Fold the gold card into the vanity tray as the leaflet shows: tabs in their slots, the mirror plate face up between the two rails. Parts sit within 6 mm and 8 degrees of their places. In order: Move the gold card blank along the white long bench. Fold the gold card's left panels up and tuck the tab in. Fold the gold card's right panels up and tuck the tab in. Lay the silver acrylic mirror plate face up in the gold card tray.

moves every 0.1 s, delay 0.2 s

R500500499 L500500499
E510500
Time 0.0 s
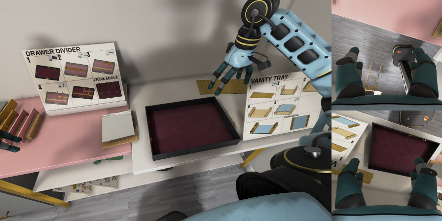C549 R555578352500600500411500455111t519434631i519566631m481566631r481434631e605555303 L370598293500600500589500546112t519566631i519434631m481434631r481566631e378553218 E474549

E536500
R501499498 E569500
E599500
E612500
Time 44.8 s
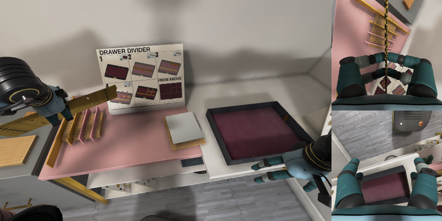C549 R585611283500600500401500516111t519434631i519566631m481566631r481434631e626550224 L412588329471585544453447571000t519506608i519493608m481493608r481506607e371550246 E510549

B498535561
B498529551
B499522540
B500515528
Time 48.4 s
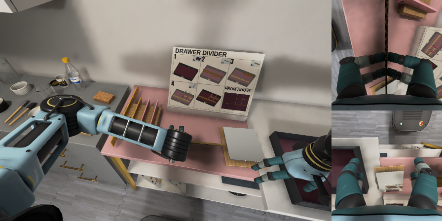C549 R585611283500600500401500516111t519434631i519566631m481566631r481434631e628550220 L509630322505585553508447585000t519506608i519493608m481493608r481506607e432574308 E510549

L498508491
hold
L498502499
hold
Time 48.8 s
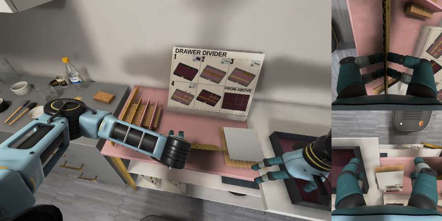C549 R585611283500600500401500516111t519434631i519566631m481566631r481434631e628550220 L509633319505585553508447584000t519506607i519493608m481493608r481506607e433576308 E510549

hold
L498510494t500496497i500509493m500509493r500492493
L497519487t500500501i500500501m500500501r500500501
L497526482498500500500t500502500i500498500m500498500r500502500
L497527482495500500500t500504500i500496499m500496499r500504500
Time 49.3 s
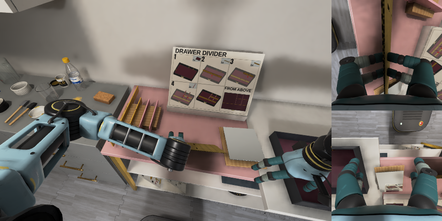C549 R585611283500600500401500516111t519434631i519566631m481566631r481434631e628551220 L509635318505585553508447584000t519506608i519493608m481493608r481506607e433577307 E510549

L497526484490500501500t500511500i500491498m500491498r500511500
L497526486487500501500t500522503i500480501m500480501r500523503
L498524490488500501500t500530514i500468517m500468516r500530515
L498521493490500501500t500523515i500475517m500476516r500521514e500504498
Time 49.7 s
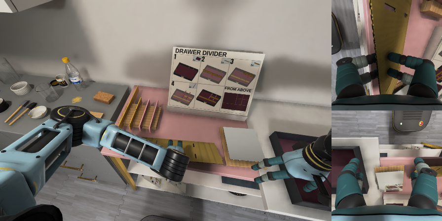C549 R585611283500600500401500516111t519434631i519566631m481566631r481434631e628550220 L508646311504589545508455589019t519518609i519483609m481483609r481517609e433582305 E510549

L499517496492500501500t500512511i500485512
L499513497491500501500t500504505i500496504r500507506
L499508497490500500500m500499502
L498505496489500500500i500501500
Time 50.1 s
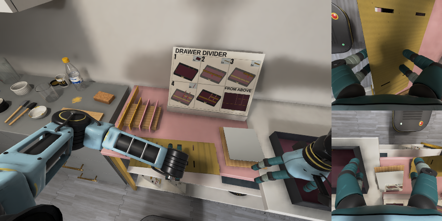C549 R585611283500600500401500516111t519434631i519566631m481566631r481434631e628550220 L508652309503594535509465593065t519540624i519459625m481459625r481538623e433583305 E510549

L498502493489500501500m500501500
L498501492489500501500
L498499492489500501500
L498497492489500501500
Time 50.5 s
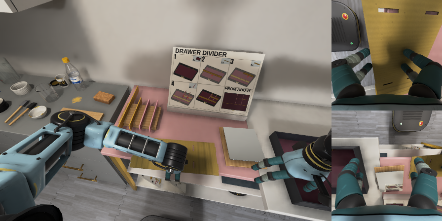C549 R585611283500600500401500516111t519434631i519566631m481566631r481434631e628550220 L508654308502597524509476597065t519541625i519459625m481459625r481541625e432584304 E510549

L499496493490500501500r500499500
L499494493491500501500
L499488494493501500500t500498500r500498500
L498480496494500500500t500499500
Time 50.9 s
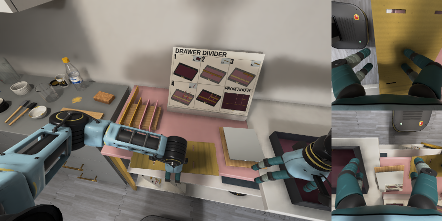C549 R585611283500600500401500516111t519434631i519566631m481566631r481434631e628550220 L507653305501599512509488599066t519542625i519460625m481460625r481542625e432583304 E510549

L499469501493500501500
L500462506493500501500
L500470507494500501500
hold
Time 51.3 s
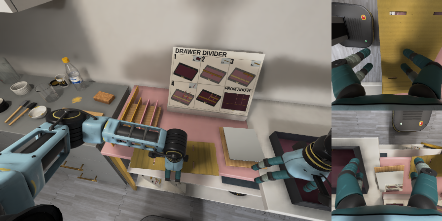C549 R585611283500600500401500516111t519434631i519566631m481566631r481434631e628550220 L508644305500600503509497600064t519540625i519460625m481460625r481540625e431580306 E510549

L499495501
hold
hold
hold
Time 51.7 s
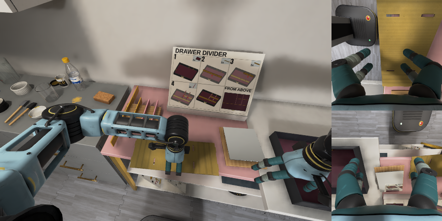C549 R585611283500600500401500516111t519434631i519566631m481566631r481434631e628550220 L508640306500600500509500600064t519540625i519460625m481460625r481540625e431578307 E510549

hold
hold
L498500500
hold
L498500500
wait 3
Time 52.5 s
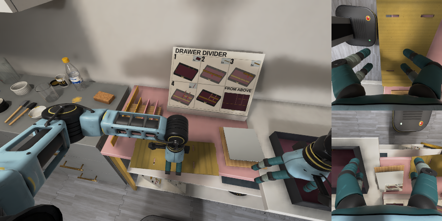C549 R585611283500600500401500516111t519434631i519566631m481566631r481434631e628550220 L507640306500600500509500600064t519540625i519460625m481460625r481540625e431578307 E510549

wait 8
R492501501500487501500t500512500i500488500m500488500r500512500 L495500500501505499500t500489488i500514486m500513486r500487486
R485502504500474502500 L491500501501509498500t500486486
R481503506500464503500t500511500i500489500m500489500r500511500 L489500502502512497500m500511487r500489487
R481503506500462503500t500510499i500490499m500490499r500510499 L489500502501512497500t500492493i500507492m500508492r500492492
R481503506501462503500t500511498i500490499m500490499r500511499 L489500501501511498500t500499500i500502499m500503499r500497499
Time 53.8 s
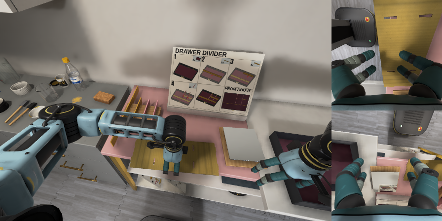C549 R581612284497600499401497487091t519447631i519554632m481554632r481446632e628556223 L505640307502600501519498598037t519527612i519473612m481473612r481527612e428578306 E510549

R482503505501462503500t500511493i500489495m500489495r500511495 L489500501501511498500t500494497i500510495m500510496r500490496
R482503505501462503500t500504499i500495500m500495500r500505500 L489500501502511498500t500498499i500503499m500503499r500497499
R481504505502462503500t500513498i500480500m500480500r500520500 L489500501502512498500
R481504505502462503500t500503500i500495500m500495500r500505500 L490500501501511498500t500499500
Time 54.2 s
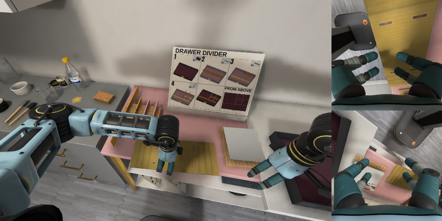C549 R575614286494600498417494445069t519458628i519543630m481543630r481457630e627564228 L502640307505600502532496595026t519522609i519479609m481479609r481521609e423577305 E510549

R482503506502462504500t500509497i500485497m500485497r500515497 L489499501501511498500
R482503506502462504500t500511496i500481494m500481494r500519494 L490499502501511497500
R482503505503462504500t500495498i500507495m500507495r500493495 L490499502502511497500
R482503505503462504500t500496500i500505500m500505500r500495500 L490500502502511498500
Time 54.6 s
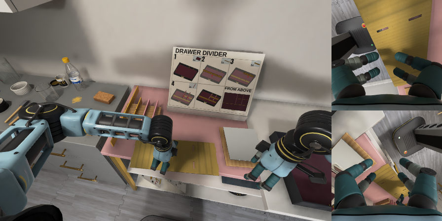C549 R569615289491600496450492414038t519470625i519525627m481525627r481476627e625571234 L499640308508600503544494590027t519521609i519478609m481478609r481522609e419575304 E510549

R482503505503462504500t500490500i500516498m500516498r500484498 L489500501501511498500
R482504505503462504500 L489500501501511498500
R482504505504462504500 L490500501501512498500
R482503506504462504500r500497499 L490500502502512498500
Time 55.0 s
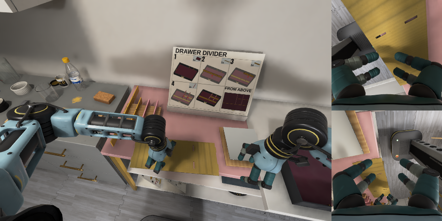C549 R563616290488599495493494400062t519461625i519539625m481539625r481461625e622576239 L495640309511599503555491583027t519521609i519478609m481478609r481522609e414574303 E510549

R482503506504462505500t500499500i500501500m500501500 L490499502502511498500
R482503506505462505500 L489499502501511497500
R482503505505462505500 L489500501501511497500e487492495
R482503505505462505500 L490500501501511497500
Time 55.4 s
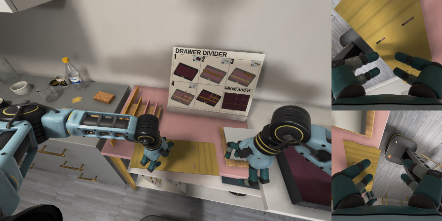C549 R557618293485599493538500408065t519460625i519541625m481541625r481460625e619580244 L492640310514599503566488574027t519521609i519478609m481478609r481522609e410573301 E510549

R482503505505462505500 L490500501502511498500
R483503505506462505500 L490500501501511498500
R483504505506463506500 L490500502501511498500
R483503505506463506500 L490499502501511498500
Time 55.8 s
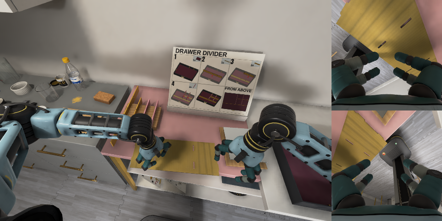C549 R552619294483598492571506430065t519459625i519541625m481541625r481460625e616583249 L489640310517599503574485566027t519521609i519478609m481478609r481522609e406571299 E510549

R482504505506463506500 L490499502502511498500
R482503506507463506500 L490500502502511498500
R482504506507463506500 L490500501502511498500
R483503506507463506500 L490500501501511498500
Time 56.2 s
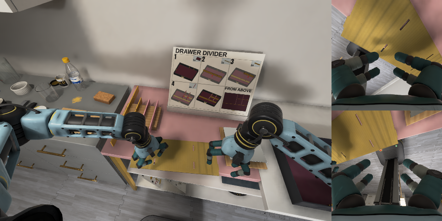C549 R545620297480597490595517473065t519459625i519541625m481541625r481460625e613584253 L486640311520598502582482554027t519521609i519478609m481478609r481522609e402569296 E510549

R482504505507462507500 L490500501501512497500
R478505507507461508500 L487500502502515497500
R472508509506461509500 L484500503503519496500
R467509511504469508500 L481500504503521496500
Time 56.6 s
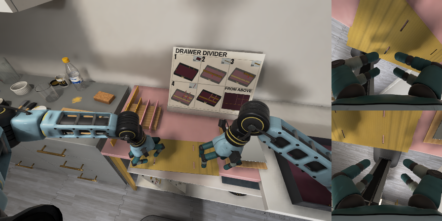C549 R538622299477596487595525519065t519459625i519541625m481541625r481460625e609586258 L482640312523597501589479540027t519521609i519478609m481478609r481522609e398568293 E510549

R466510512502479507500 L480501505503522495500
R466511511501486506500 L480501504502522495500
R467512511500489506500 L481502504502523495500
R468514510500490506500 L482502504503523496500
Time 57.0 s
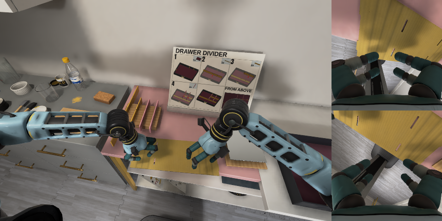C549 R527626303473595482584532543065t519459625i519541625m481541625r481460625e601589265 L475641313528596497595472515027t519521609i519478609m481478609r481522609e393566288 E510549

R470516510500491506500 L481502504503523496500
R473521509500492505500 L481503504503522496500
R478526508500494504500 L481505504503522495500
R486531504500496502500 L482510504503522495500
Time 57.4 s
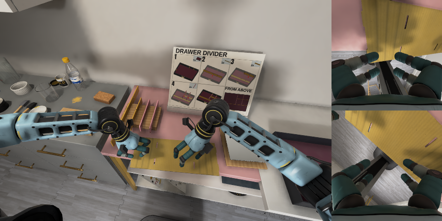C549 R516632307469593478577538552065t519459625i519541625m481541625r481460625e593592270 L469642315532595492594468489027t519521609i519478609m481478609r481522609e389564284 E510549

R494533501 L483515504503521496500
R499529499 L489520502502515498500
R501521499 L495522500
R501512499 L499516499
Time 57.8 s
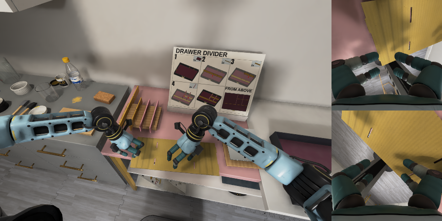C549 R514641308469592476575539554065t519459625i519541625m481541625r481460625e589594270 L464646316534593487588464469027t519521609i519478609m481478609r481522609e388565282 E510549

hold
R501501499 L500502499
hold
hold
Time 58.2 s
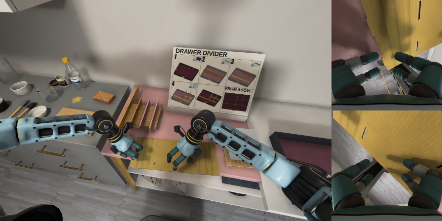C549 R513645308469592477575539554065t519459625i519541625m481541625r481460625e588595270 L463650316533593487587464467027t519521609i519478609m481478609r481522609e389566283 E510549

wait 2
L501499499
L502499498
hold
L502499499
hold
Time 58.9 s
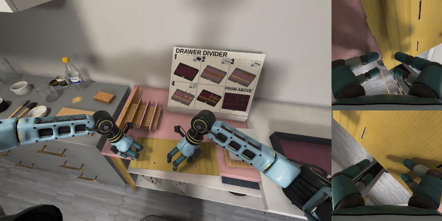C549 R514645308469592477575539554065t519459625i519541625m481541625r481460625e589595270 L464650316533593487587464467027t519521609i519478609m481478609r481522609e389567283 E510549

L501499499
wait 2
R501505500 L502505499
R501511500 L504510500
R501516500 L504511500
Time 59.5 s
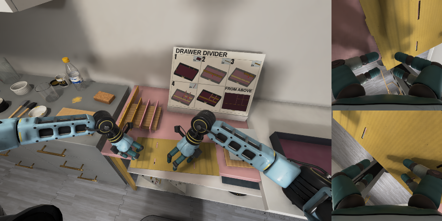C549 R514645308469592477575539554065t519459625i519541625m481541625r481460625e588595270 L464651316533593487587464467027t519521609i519478609m481478609r481522609e389567283 E510549

R501517500 L503509500
R501512499 L502505499e503500504
L502503499
R499509498499500501500i500504501m500504501 L503501500
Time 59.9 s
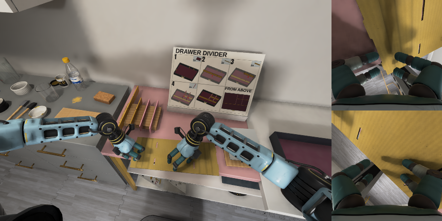C549 R514648309469593478575538554061t519459625i519537624m481537624r481460625e588596270 L465654316533593487587464467027t519521609i519478609m481478609r481522609e390568285 E510549

Ri500506502m500505502 L504501500
Ri500507502m500506502 L506500500
Ri500508503m500507503 L507500499
Ri500508503m500508503 L506499500
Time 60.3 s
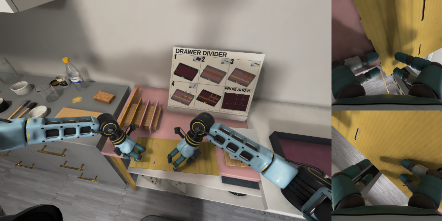C549 R514649309470593479576536554061t519459625i519537623m481537623r481460625e588596271 L466654317533594487587465467028t519521609i519477609m481478609r481522609e391568287 E510549

Ri500509503m500508503 L505498500500501499500i500502500
Ri500509502m500509503 L504496500502501498500i500504500
Ri500510502 L504494500506501497500
Rm500510503 L504494500511501494500i500506499
